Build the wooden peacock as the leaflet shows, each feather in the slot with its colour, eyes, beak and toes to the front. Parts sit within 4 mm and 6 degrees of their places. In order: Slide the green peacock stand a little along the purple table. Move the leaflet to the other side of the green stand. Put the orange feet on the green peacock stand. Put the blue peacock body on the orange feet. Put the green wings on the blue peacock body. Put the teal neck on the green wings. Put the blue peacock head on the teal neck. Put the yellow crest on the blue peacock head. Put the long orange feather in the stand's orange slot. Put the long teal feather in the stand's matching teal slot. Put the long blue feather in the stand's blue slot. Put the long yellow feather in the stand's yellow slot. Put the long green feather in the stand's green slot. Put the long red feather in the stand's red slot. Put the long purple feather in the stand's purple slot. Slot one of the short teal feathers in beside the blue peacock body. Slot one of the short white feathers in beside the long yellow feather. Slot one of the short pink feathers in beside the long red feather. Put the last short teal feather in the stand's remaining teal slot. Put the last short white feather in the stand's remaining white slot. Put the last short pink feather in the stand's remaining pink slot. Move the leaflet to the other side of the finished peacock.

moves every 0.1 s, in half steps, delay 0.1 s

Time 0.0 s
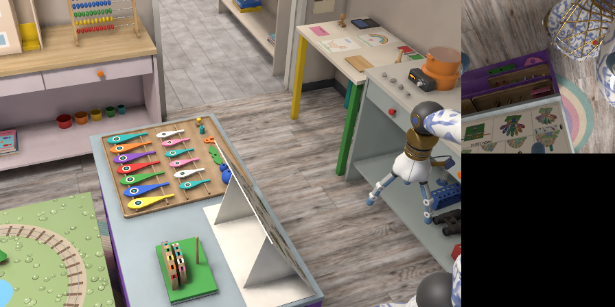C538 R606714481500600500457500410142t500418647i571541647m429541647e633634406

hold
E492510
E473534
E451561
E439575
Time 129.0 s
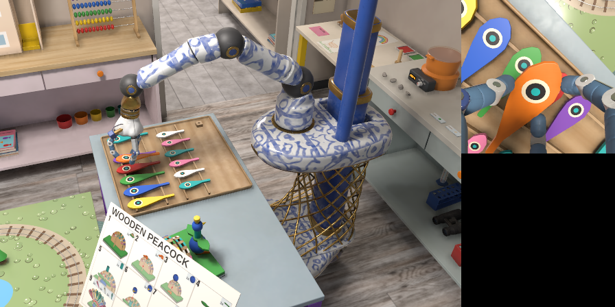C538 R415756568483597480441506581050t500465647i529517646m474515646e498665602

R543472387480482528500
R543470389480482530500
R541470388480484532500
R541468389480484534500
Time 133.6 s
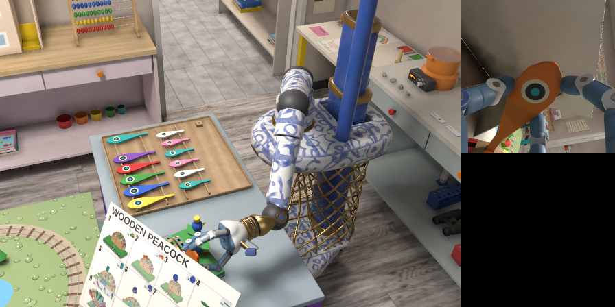C538 R475741457415500447463429560050t500465647i528517646m474514646e542692553

R494514510
R494512510
R494512510
R494510510
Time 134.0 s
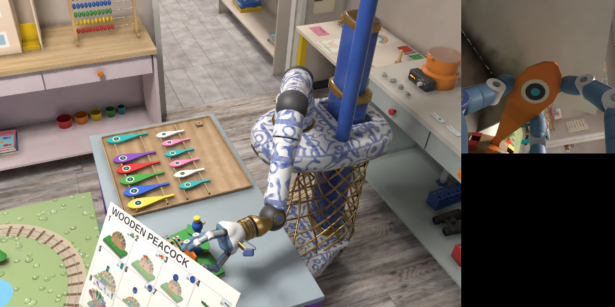C538 R474744459415500447463429560050t500465647i528517646m474514646e541692553

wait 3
Rt500504499i498497499m500499500
Rt500499500i499500500m500500501
Ri501500500m499500500
Rt500499500i502501500m498501500
Rt500498500i502501500
Ri502501500m498501500
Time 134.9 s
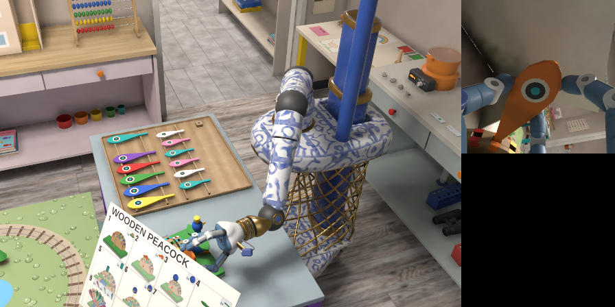C538 R473745459415500447463429560054t500462647i530518647m472516646e541692553

R500500500m498501500
hold
R502500502
R506498504
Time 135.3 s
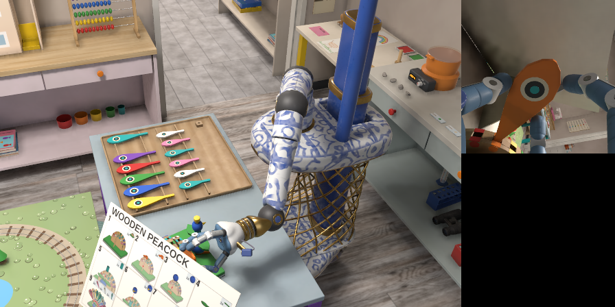C538 R473745459415500447463429560057t500461647i531519647m471516646e541692553

R516494508
R526486510498498498500
R540472516494498494500
R552456527490496490500t500501500i501500500m498502500
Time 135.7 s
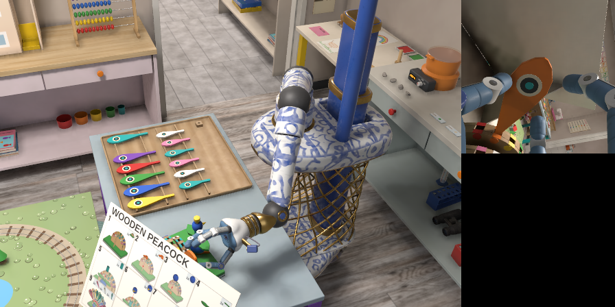C538 R479742462416501446460431561057t500461647i531519647m471517646e544687555

R551448545488494480500m497502500
R539448564488494468500
R515458584493494458500
R487476602501496450500
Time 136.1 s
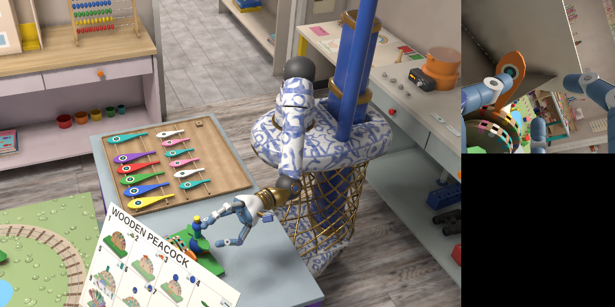C538 R488732475420514441444447563059t500462647i532519647m468518647e544664568

R461494610505496448500
R443508611507498452500
R431518609509500454500
R425522609511500458500
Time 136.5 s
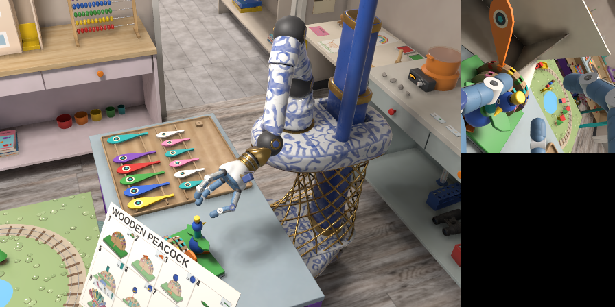C538 R477733498432543441427467560059t500462647i532519647m468518647e537648589

R423524607510502460500
R423526605510502464500
R423528603512504466500
R421528603512506466500
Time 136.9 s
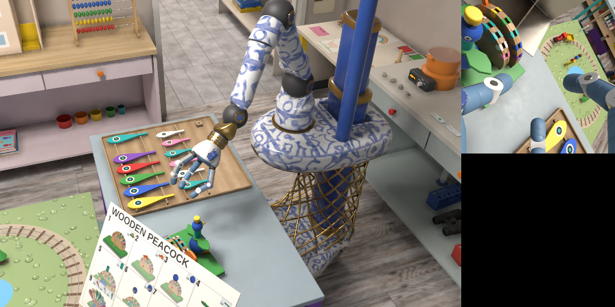C538 R461740521446564446421483559059t500462647i532519647m468519647e529643604

R423526601512506468500
R423528603514506470500
R423528603514506470500
R425526601514508470500
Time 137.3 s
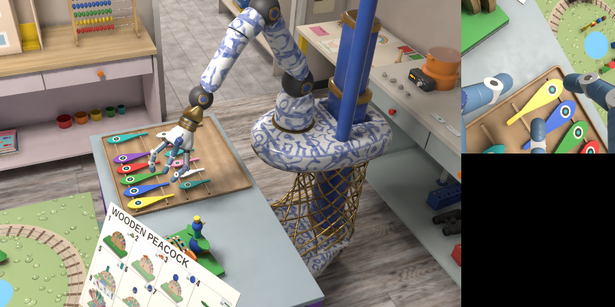C538 R446745541459578454421495561059t500462647i532519647m468519647e521644610

R425526603516510472500
R427524603518510472500
R429524605518512472500e442540503
R429524605520514472500
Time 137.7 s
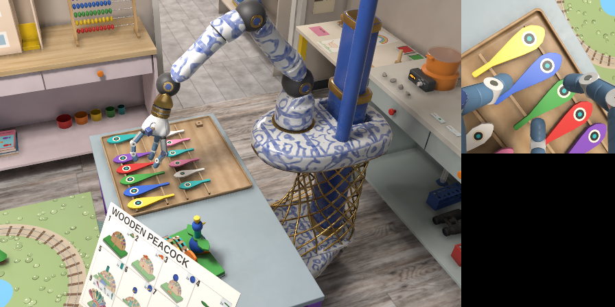C538 R428752567477592468426505567059t500462647i532519647m468519647e508652612

R431524605520516472500
R435524603522516472500
R437524603522518474500
R437526603520520480500
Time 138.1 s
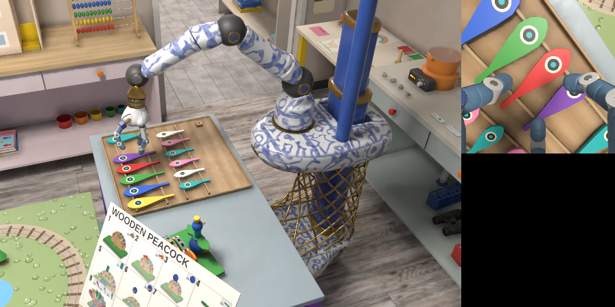C538 R414757590494599485437508577059t500462647i532519647m468519647e492666613

R439528603518522486500
R439530603514524494500
R441534599510524500500
R445536591506524504500
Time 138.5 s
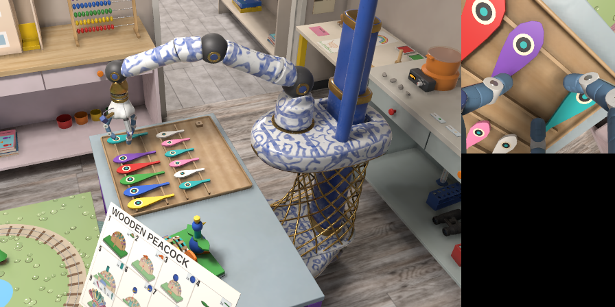C538 R401764613500600496452503587059t500462647i532519647m468519647e480684619

R455532571504520506500
R469524550504514504500
R482514526502508504500
R492506510
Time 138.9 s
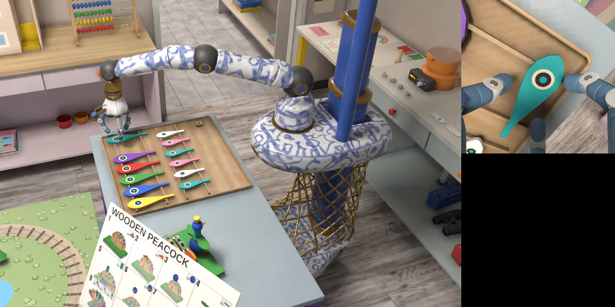C538 R393770625497600499462500592059t500462647i532519647m468519647e475694625

hold
hold
hold
R500504498t500497500i503501500m497502500
R500512496
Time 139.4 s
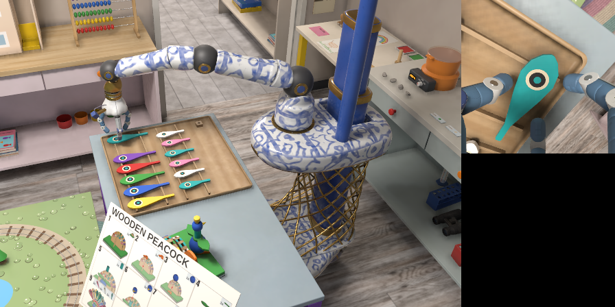C538 R393770626496600499462500593059t500462647i532519647m468519647e476694625

R500524496t500498500
R500530498
R498526500
R500516500
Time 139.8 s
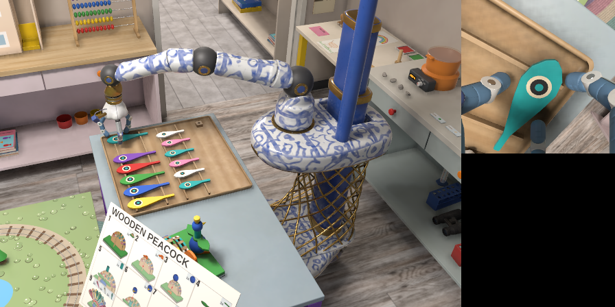C538 R393776625496600499462500593065t500460647i535520647m465520646e475696624

R500508500
hold
hold
hold
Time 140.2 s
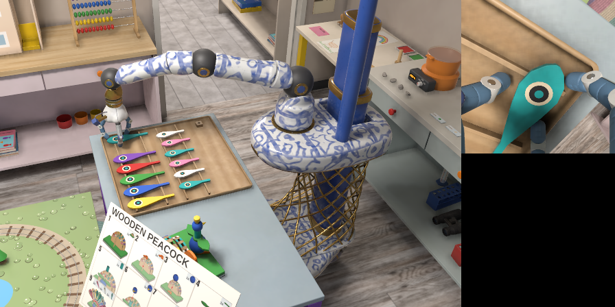C538 R393777625496600499462500593065t500460647i535520647m465520646e475697624

R500498502t500505500i496498500m504498500
R500498504
R500500504t500505500i496498500m504498500
R500500502t500505500i496497500m504497500
Rt500505500i496497500m504497500
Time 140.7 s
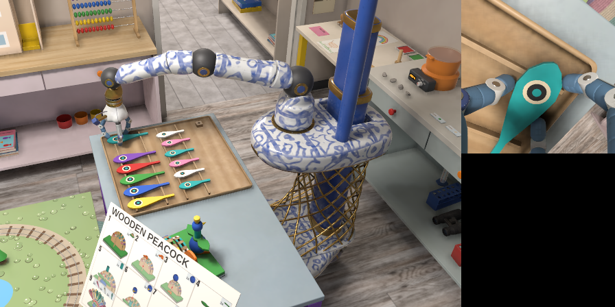C538 R393777626496600499462500593056t500465647i531518647m469518647e475697625

Rt500501500i499500500m504497500
R500494500t500503499i496498499m503498499
R500490500t500507498i492495498m506496498
R500482500m505497498
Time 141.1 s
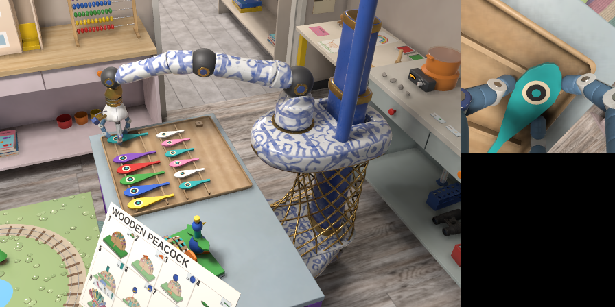C538 R393776626496600499462500593051t500466647i529518647m472517646e475696625

R500476500t500508498i494494498m505496499
R500472500
R500470500i496493498
R500472500
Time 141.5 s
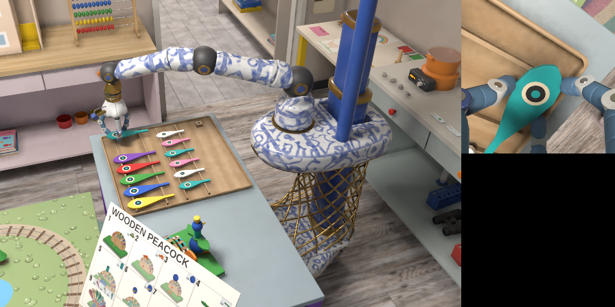C538 R393770626496600499462500593049t500466647i527518647m473516646e475694625

R500480500
R500490502
hold
Ri496493498m502496499
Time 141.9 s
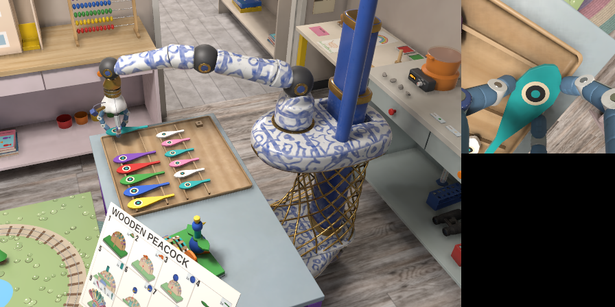C538 R393768626496600499462500593049t500466647i528517647m473516646e476693625

hold
R502498496
R506494484
R510490466
R517482438500502500500
